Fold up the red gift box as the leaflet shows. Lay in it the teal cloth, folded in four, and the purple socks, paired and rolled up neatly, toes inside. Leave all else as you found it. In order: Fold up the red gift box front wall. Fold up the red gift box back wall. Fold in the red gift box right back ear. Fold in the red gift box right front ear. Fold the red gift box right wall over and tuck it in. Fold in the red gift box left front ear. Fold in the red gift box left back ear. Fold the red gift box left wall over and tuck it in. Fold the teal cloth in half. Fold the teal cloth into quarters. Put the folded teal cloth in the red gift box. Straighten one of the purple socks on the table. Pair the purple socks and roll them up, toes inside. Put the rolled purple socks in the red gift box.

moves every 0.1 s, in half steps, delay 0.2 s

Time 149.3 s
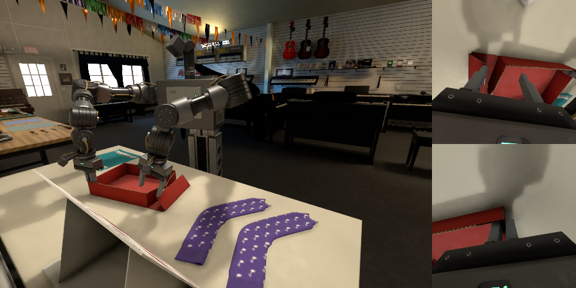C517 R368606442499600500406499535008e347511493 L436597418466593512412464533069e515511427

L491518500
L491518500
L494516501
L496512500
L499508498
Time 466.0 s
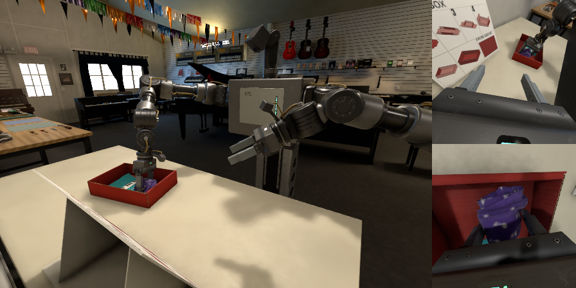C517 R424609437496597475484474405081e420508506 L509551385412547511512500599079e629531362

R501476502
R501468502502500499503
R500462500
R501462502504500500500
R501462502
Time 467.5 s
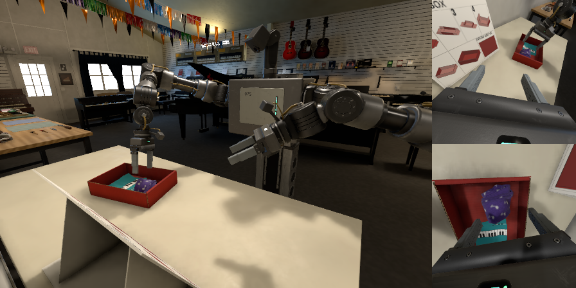C517 R425585438496597476484476404100e422493512 L509551385412547511512500599079e629531362

R500500500
hold
R499498503500502496500
R496494506500506491500
R490490511499512483500
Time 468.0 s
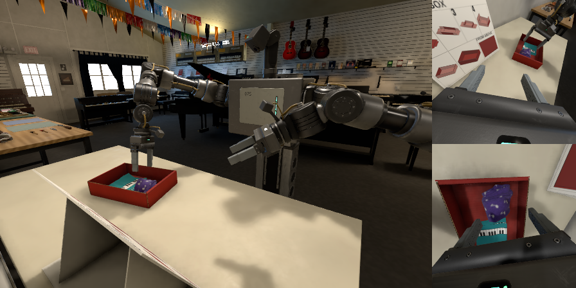C517 R425584439496597476483476404100e422493512 L509551385412547511512500599079e629531362

R484488518497516475500
R478486525498520470500
R477488526498520470500
R475488527499522468500
R472490530499522468500
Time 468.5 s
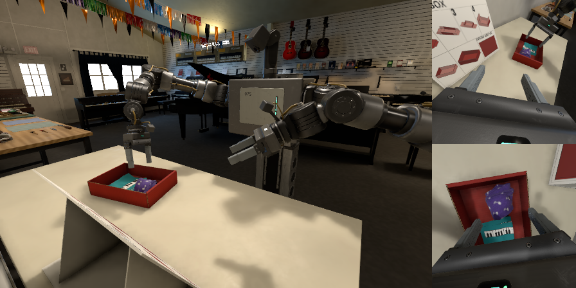C517 R421581443513596474466480408100e419496520 L509551385412547511512500599079e629531362

R468492532499520468500
R468494532498520470500
R467494533498520470500
R466494535497522469500
R463496534495520469500
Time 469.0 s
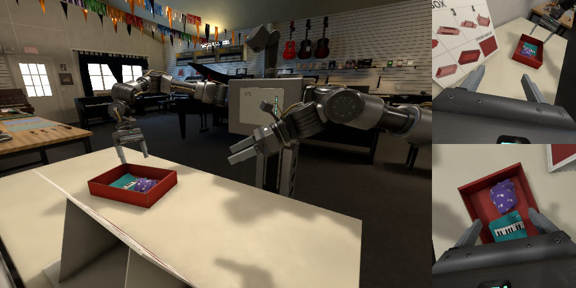C517 R413579451533589468445491417100e416501530 L509551385412547511512500599079e629531362

R461496535491518471500
R457498537487514471496
R454498539481512473500
R451502542477510473493
R447504544473510475500
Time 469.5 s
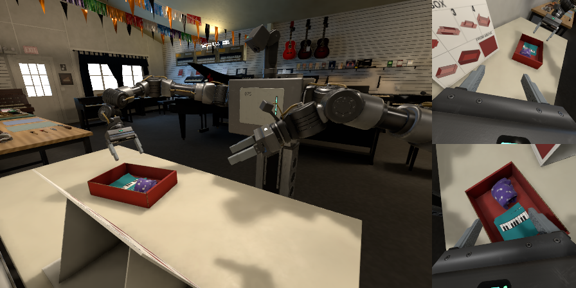C517 R402578460550574455433500426096e415508537 L509551385412547511512500599079e629531362

R448506545476510476500
R449506543479510477500
R457504537481508482497
R465504529485506487500
R478502519491504491500
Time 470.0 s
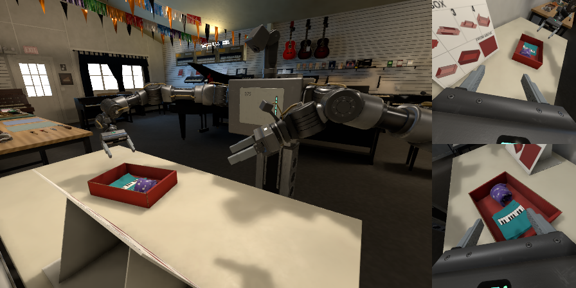C517 R390579471558552437427500432090e414518539 L509551385412547511512500599079e629531362

hold
hold
hold
hold
hold
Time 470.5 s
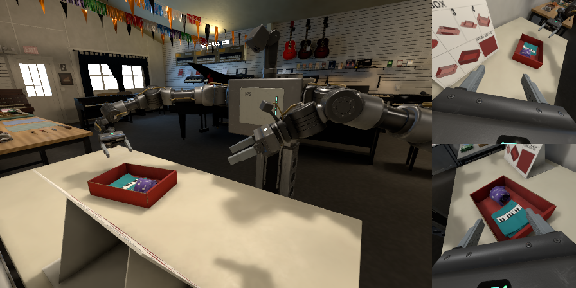C517 R387580473559547435426500433090e414521538 L509551385412547511512500599079e629531362

hold
hold
R500500500
hold
hold
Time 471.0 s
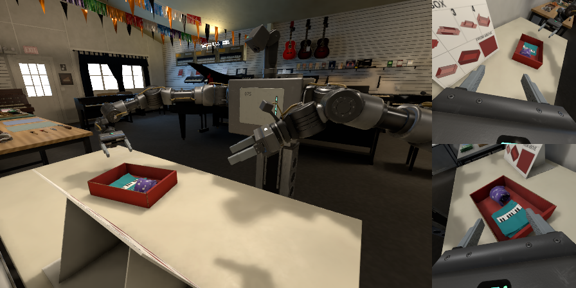C517 R387580473559547434425500433090e414521538 L509551385412547511512500599079e629531362

hold
hold
hold
hold
hold
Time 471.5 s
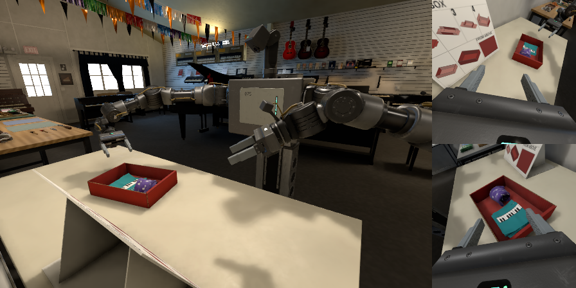C517 R387580474559547434425500433090e414521538 L509551385412547511512500599079e629531362

done
